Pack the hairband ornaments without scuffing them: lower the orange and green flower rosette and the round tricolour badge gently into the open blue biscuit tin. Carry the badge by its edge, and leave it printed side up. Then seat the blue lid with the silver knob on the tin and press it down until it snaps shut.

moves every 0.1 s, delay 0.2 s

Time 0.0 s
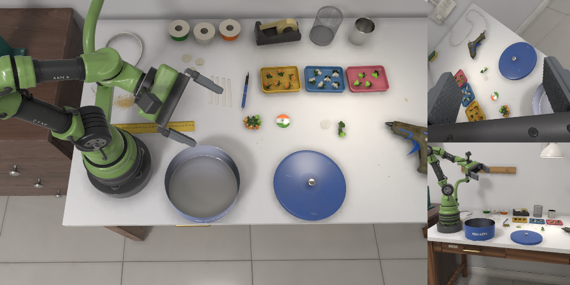C568 R499638317587538469454539420094

hold
R504505505499500501500
R510513512498499504500
R517526522497498507500
R524538530495497509500
R528548535494496510500
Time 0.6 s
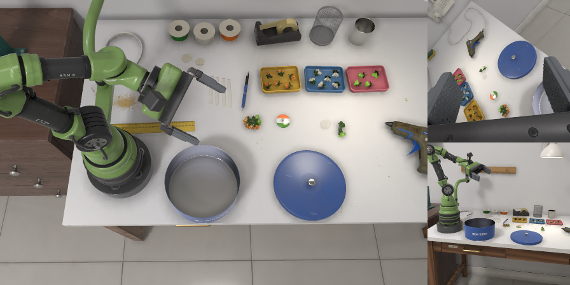C568 R502642320586541469453536419094

R529554536494496511500
R528558536495496511500
R527561535495496510500
R525563533495496510500
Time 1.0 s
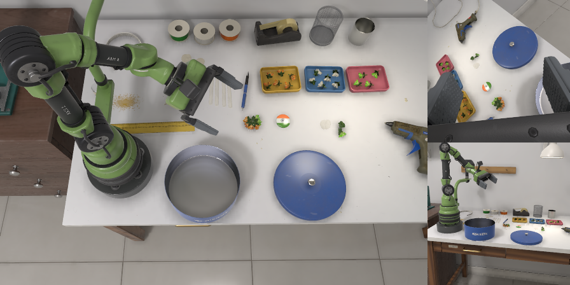C568 R511658332582548469453525416094

R524564532495496509500
R523565530495496509500
R523565529495496509500
R522566528496496508500
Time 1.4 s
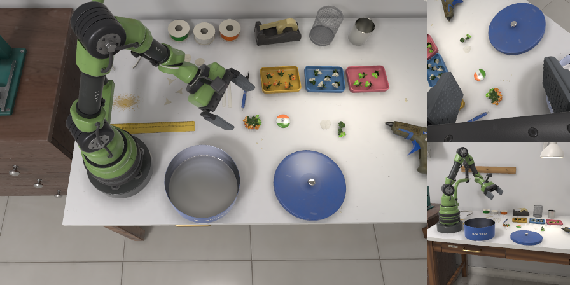C568 R519679343578555468454515412094

R521567527496496508500
R520566526496496507500
R519564524496497507500
R516556520497497506500
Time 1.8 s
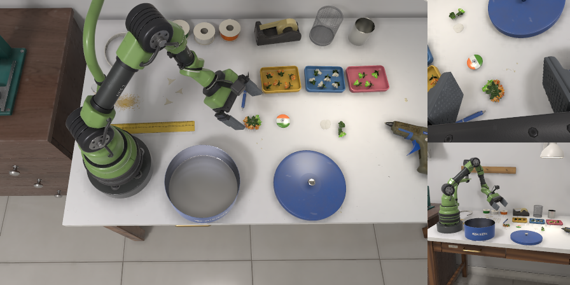C568 R526701352574560468457506410094

R512544516498498505500
R508529510
hold
R502506502500499501500
